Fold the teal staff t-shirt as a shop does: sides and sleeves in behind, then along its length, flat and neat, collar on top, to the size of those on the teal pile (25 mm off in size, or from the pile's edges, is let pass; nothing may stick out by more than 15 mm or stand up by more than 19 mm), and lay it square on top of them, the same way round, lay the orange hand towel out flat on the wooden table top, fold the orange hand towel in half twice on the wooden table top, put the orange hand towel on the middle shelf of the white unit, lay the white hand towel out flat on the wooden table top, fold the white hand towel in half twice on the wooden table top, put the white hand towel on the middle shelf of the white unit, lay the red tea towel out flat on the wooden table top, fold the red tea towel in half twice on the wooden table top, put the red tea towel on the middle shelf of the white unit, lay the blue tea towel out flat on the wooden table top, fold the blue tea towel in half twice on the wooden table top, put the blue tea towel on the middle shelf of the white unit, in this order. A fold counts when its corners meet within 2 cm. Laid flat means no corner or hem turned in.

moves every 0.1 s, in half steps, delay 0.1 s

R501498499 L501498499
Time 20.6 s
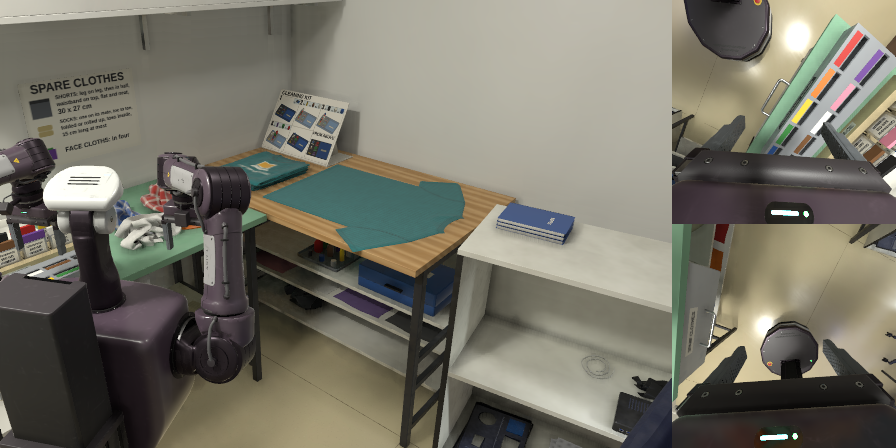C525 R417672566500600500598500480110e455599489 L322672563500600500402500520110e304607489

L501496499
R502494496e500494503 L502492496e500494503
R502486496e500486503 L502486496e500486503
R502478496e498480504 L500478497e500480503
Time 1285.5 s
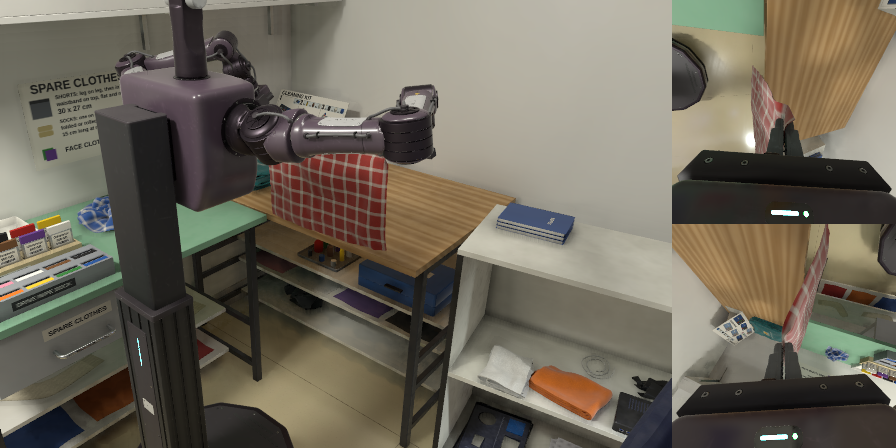C525 R538622621463564567444543429003e539574500 L456626685542589520556458572002e357581674

hold
L497498497
hold
hold
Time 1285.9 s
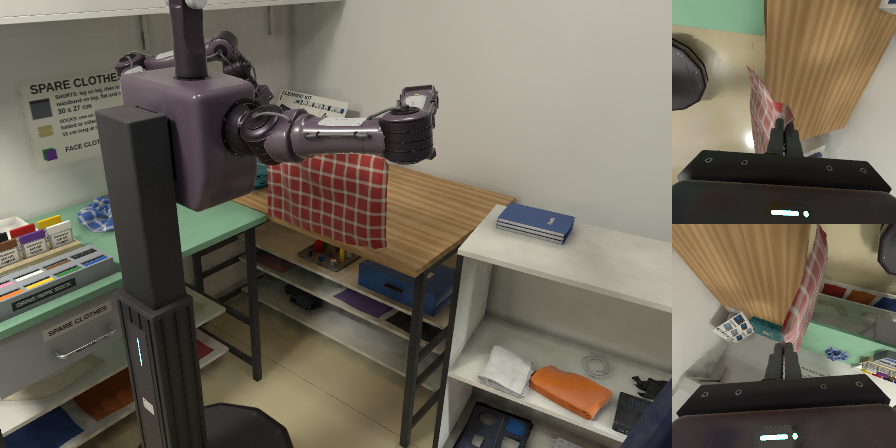C525 R538622621463564567444542429003e539574500 L456626685542589520556458572002e357581674

hold
L499498499
hold
hold
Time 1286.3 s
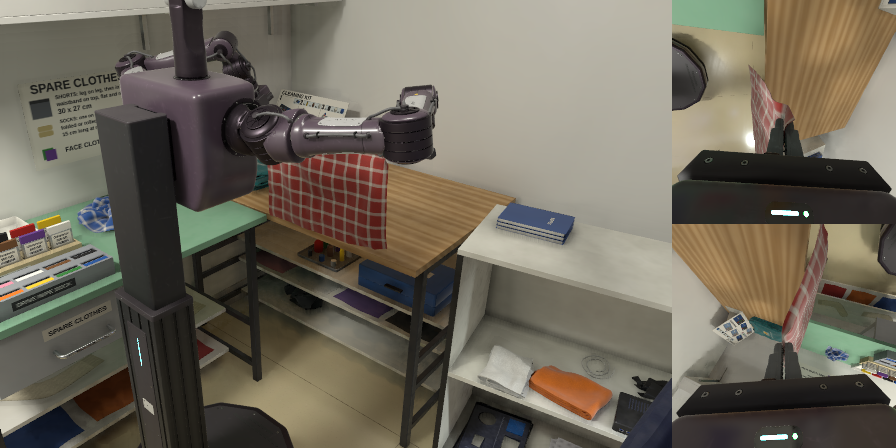C525 R538622621463564567444542429003e539574500 L456626685542589520556458572002e357581674

hold
hold
hold
hold
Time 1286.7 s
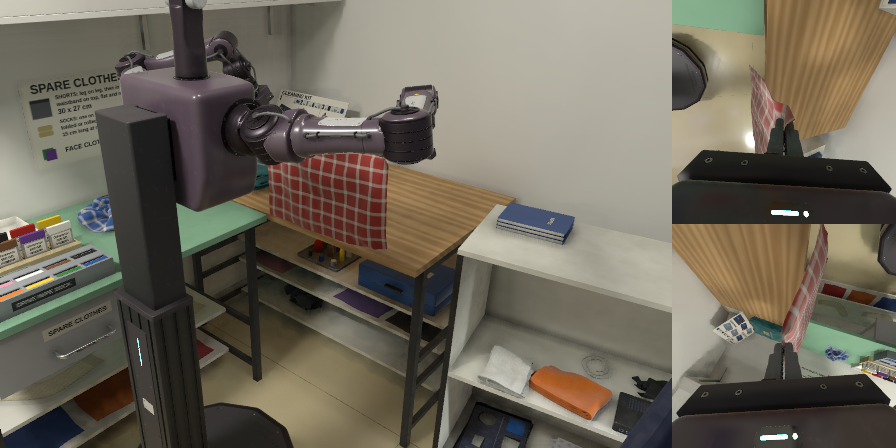C525 R538622621463564567444542429003e539574500 L456626685542589520556458572002e357581674

hold
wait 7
B501500500
B506500500
B513500501
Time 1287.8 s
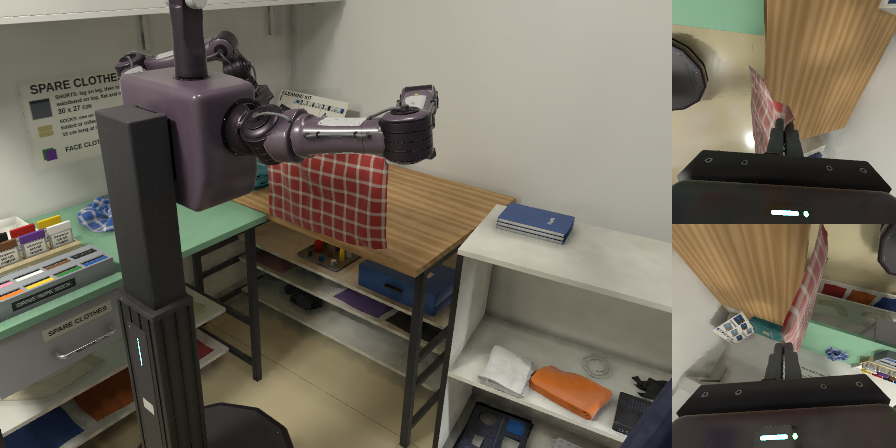C525 R539622622463564568444543429003e540574501 L457626686542589520556457571002e357581675

B520499502
B527499503
B534499503
B539499503
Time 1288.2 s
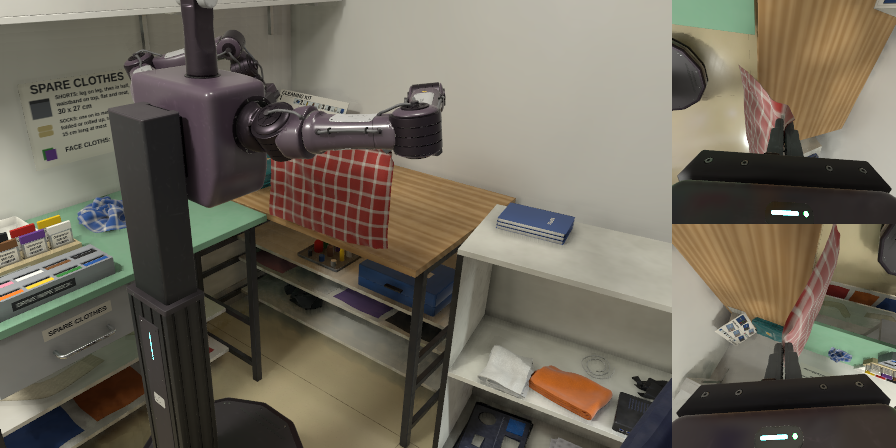C525 R546622631462564567444542429003e548574511 L464626694542589520555458572002e364581683

B543499504
B546499504
B548499504
B549499504
